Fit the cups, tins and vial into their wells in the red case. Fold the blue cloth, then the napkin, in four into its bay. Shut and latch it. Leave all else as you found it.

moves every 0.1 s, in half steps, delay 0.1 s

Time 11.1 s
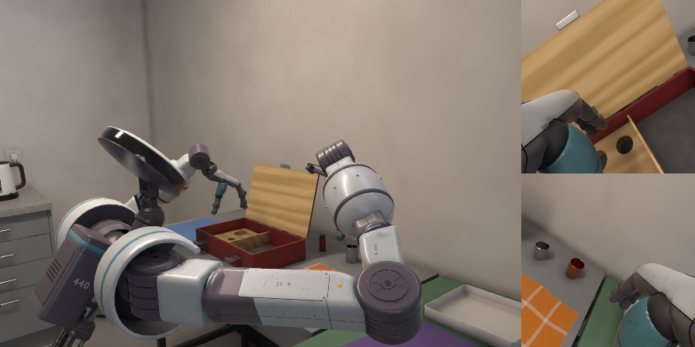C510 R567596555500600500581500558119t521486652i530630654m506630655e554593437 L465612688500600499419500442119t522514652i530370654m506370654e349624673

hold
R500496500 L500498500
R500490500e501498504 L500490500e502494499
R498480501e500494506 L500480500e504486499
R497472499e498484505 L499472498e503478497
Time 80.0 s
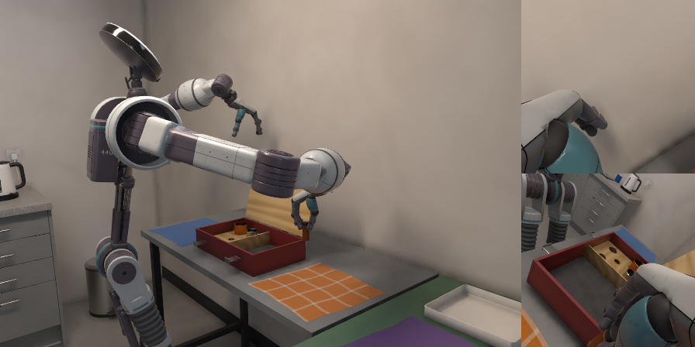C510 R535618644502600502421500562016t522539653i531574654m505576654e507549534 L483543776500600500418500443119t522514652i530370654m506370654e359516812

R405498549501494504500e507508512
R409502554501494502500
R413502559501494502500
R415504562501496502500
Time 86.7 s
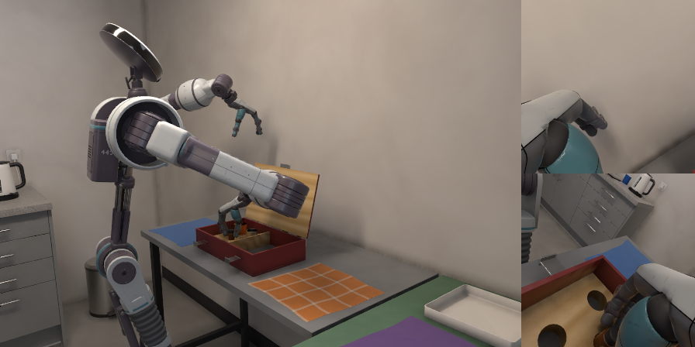C510 R464642701500600503417499556032t522532653i531583654m506584654e516576581 L483543776500600500418500443119t522514652i530370654m506370654e359516812

R504480494499506503500
R513456484497512503500
R531440465495518504500
R548436445494522507500t500499500i500501500
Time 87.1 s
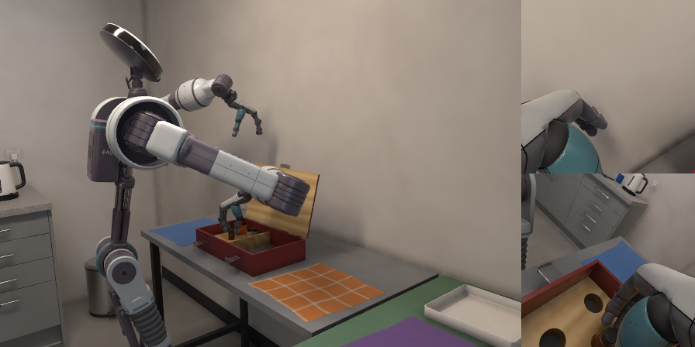C510 R467634698499600501422498562032t522532653i530584654m506586655e517572575 L483543777500600500418500443119t522514652i530370654m506370654e359516812

R561446430495524508500
R566458421495526510500t500498500i500502500m500501499e484454397
R570470420495526510500t500495500i500505500m500505499e477456395
R572476419495524510500t500498500i500501500m500502500e471460402
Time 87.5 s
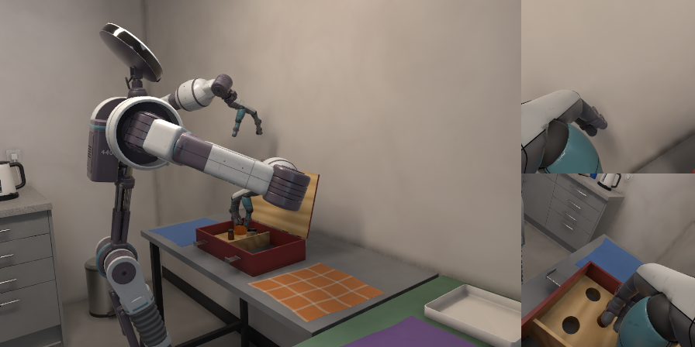C510 R479625683493600499433496574034t522531653i530585654m506585654e515565559 L483544776500600500418500443119t522514652i530370654m506370654e359516812

R575484420495524510500t500496500i500503500m500504500e465464408
R576490420495524510500t500498500m500501500
R579494421495522510500t500495500i500505500m500505500
R579498421495522510500t500499500i500502500m500501500
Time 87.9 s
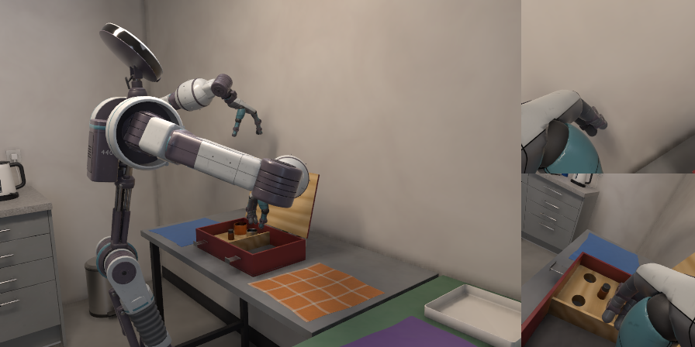C510 R495621666485599498448493585042t521527653i530589654m506589654e508557539 L483543776500600500418500443119t522514652i530370654m506370654e359516812

R582500424495524510500t500496500i500504500m500504500
R585502425495524510500t500494500i500506500m500506500e471472453
R587506431496522512500t500490500i500509500m500509500e478478465
R592508437496522512500t500491500i500508500m500508500e485488478
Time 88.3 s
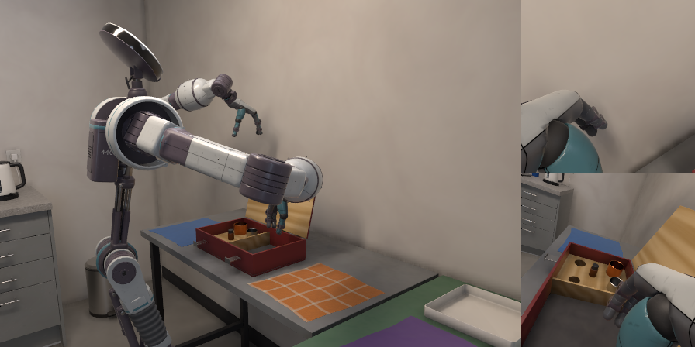C510 R512621649476597499464492593053t521522653i530595654m506595654e500551525 L483543776500600500418500443119t522514652i530370654m506370654e359516812

R598514448495522515500e496498495
R604516458496522517500
R607520478494522519500
R605528501493520522500
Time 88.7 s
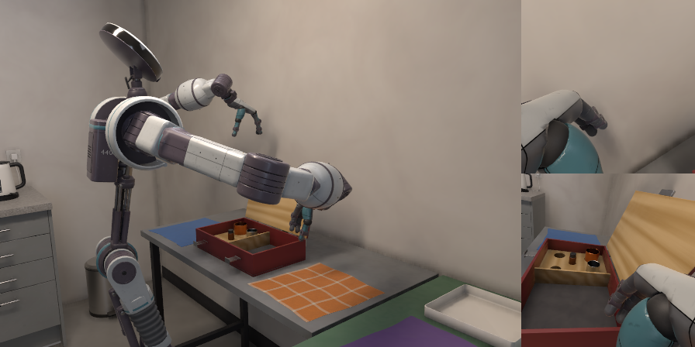C510 R534623639464593502482491598067t521514653i530601654m506601654e498550523 L483543776500600500418500443119t522514652i530370654m506370654e359516812

R597528536494518524500
R584526564494516524500e556538603
R559520589491512523500e555532612
R536510606491510523500e549528612
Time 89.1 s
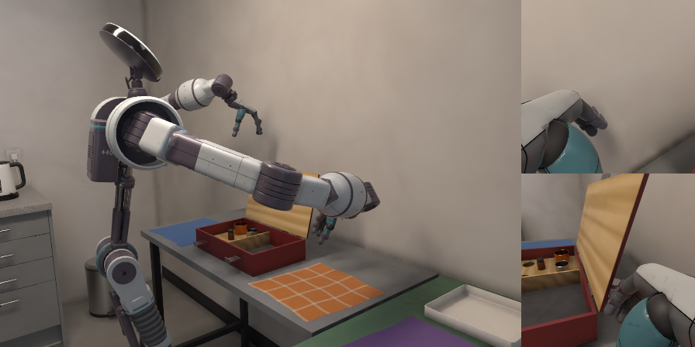C510 R553629647448585505496492600067t521514653i530601654m506601654e508559540 L483543776500600500418500443119t522514652i530370654m506370654e359516812

R511506613493508520500e537524604
R492500614492506518500e529520594
R481496612494504517500e522518586
R473500609496504517500e518520581
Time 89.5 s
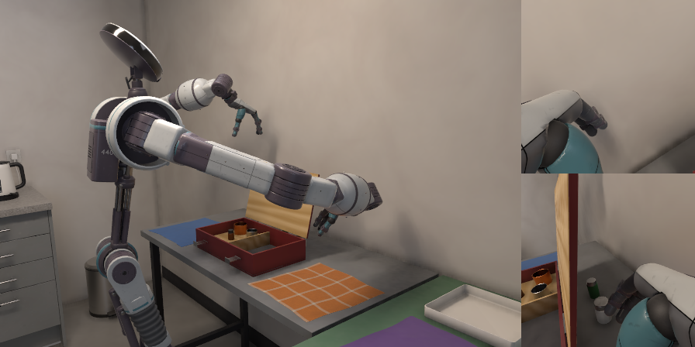C510 R554628674433574504503498600067t521514653i530601654m506601654e518565567 L483543776500600500418500443119t522514652i530370654m506370654e359516812

R467506605498504516500e512520577
R464512602498502516500e506522577
R468524579501500513500e500526566
R476534550503498507500
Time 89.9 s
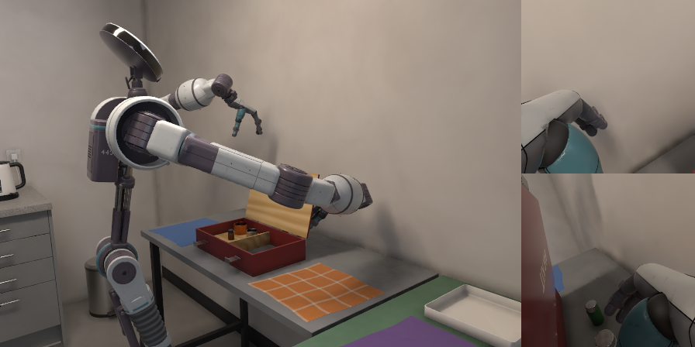C510 R547630693425566503504500600067t521514653i530601654m506601654e519568580 L483543776500600500418500443119t522514652i530370654m506370654e359516812

R487526522
R496510506
hold
R500498500500500500500
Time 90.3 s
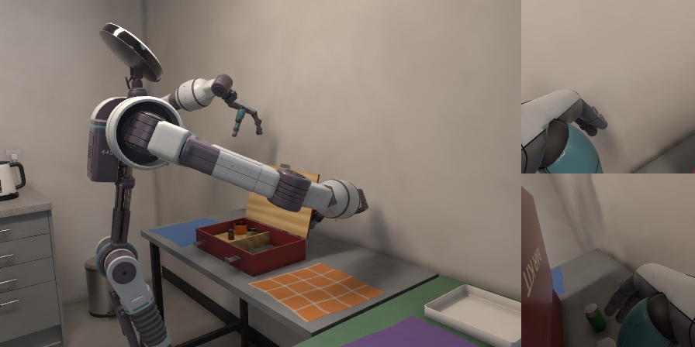C510 R545634697424565503503499600067t521514653i530601654m506601654e519573587 L483543776500600500418500443119t522514652i530370654m506370654e359516812

hold
R500502500
R496514501
R490528502t500501500i500499500m500499500
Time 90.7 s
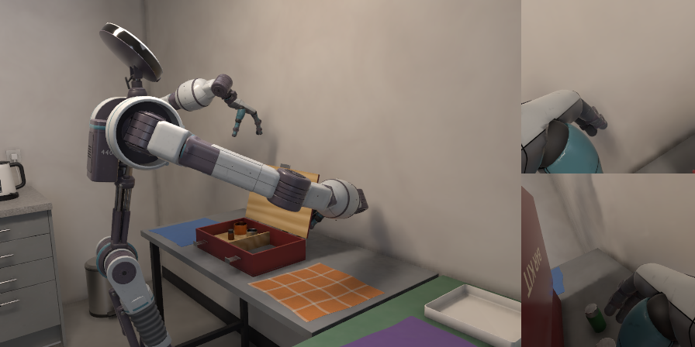C510 R544635697424565503503499600067t521514653i530601654m506601654e518573587 L483543777500600500418500443119t522514652i530370654m506370654e359516812

R484538504
R484538502499500498500t500503500
R484534502i500499500
R485530501t501508500i500495500m500498500
